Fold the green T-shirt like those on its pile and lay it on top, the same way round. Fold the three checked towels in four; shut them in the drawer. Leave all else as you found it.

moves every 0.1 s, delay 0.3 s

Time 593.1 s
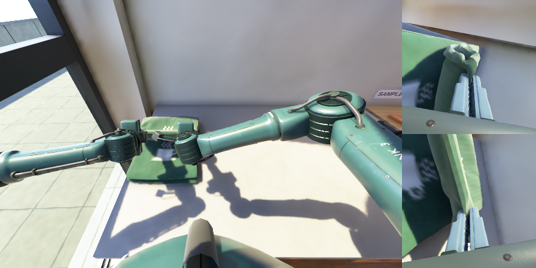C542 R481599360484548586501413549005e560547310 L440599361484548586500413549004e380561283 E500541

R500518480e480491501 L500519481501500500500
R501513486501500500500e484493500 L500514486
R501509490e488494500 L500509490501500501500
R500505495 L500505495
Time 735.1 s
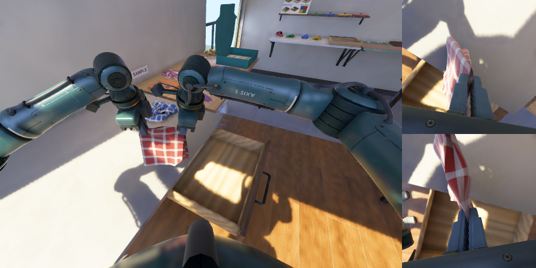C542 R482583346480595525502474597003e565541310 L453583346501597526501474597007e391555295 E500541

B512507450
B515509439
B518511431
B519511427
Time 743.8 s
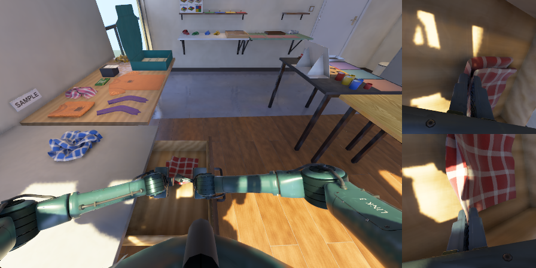C542 R490655346480580556501443582003e569583296 L461656347500582557501443582006e398589280 E500541

hold
R500500500501500500519 L500500500500500500516
hold
R500500500500500500500
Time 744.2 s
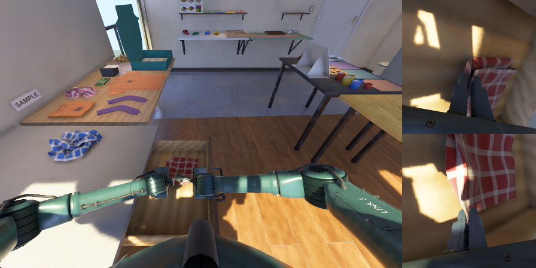C542 R490656346480580556501443582003e569583296 L461656347498582557501443582006e398589281 E500541

L500500500
hold
hold
hold
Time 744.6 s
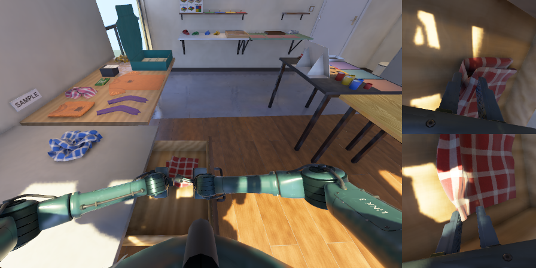C542 R490656347480580557501442582022e569583296 L461656347498582557501443582022e398589281 E500541

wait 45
R500500493499500500500 L500500493
R500499485498500500500 L501499486499500500500
R500497480497500500500 L501498480497501500500
R500495479495500500500 L501494479495501499500
R501488481492500500500 L499487481492500499500
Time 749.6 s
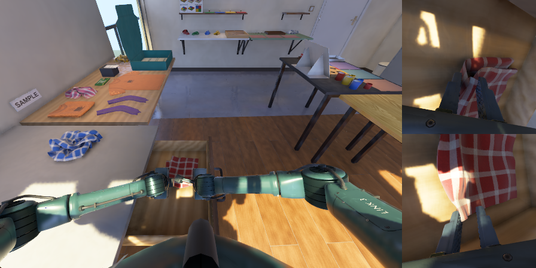C542 R490655345480581556501443582022e569583296 L461656345499582557501443582022e398589280 E500541

R501479485490500500500 L498480485490500500500
R502473489489500500500 L497474489489500500500
R502471491489500500497 L496471491489500500497
R503473494491500500497 L495472494491500499500
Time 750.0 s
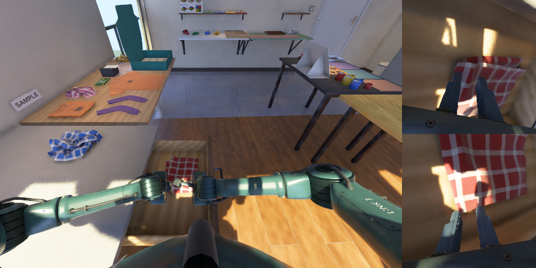C542 R490650336480586547501452588022e573581297 L460650336499588548501452588022e393587279 E500541

R504476497493500500500 L494475497492500498497
R507477499493500499500 L491477498493501497500
R510478499494500499497 L488478499494501497500
R513479500494500500500 L485479499494501497500
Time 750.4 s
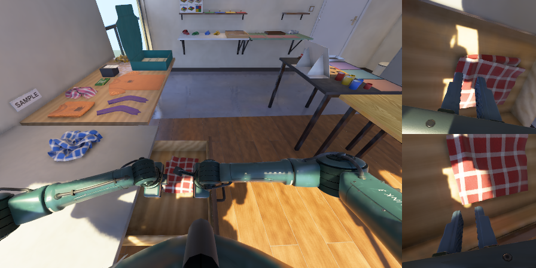C542 R491640333479591536501463593019e576576299 L459640333500593537501463593018e391582281 E500541

R515479499494500500500 L483479499494501497495
R517480499494500500500 L480480499494501497500
R519481499495500500496 L478481499495500497500
R520483500495500500500 L478483499495500497500
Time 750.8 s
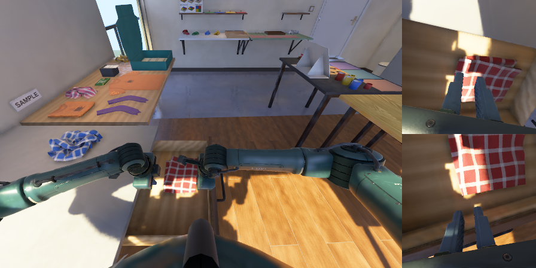C542 R496631332480594528501472596016e580570300 L453631333504596528501472596014e386576280 E500541

R518486500495500500500 L480485499496501498500
R514490500496500500500 L484489500497501499500
R510493500 L489493500497500499503
R505496500499500500500 L494497500
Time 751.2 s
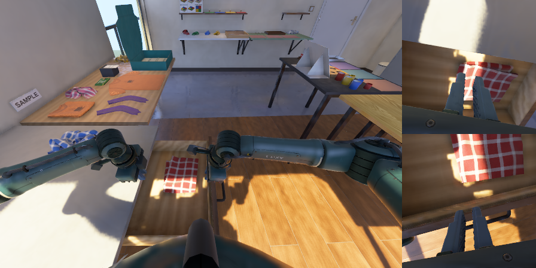C542 R504623332479596520501479598012e587565299 L444623333508597521501479598013e379570277 E500541

R502499500499500499503 L498499500500500500495
L500500500500500500500
R500501500500500500496 L500500500
hold
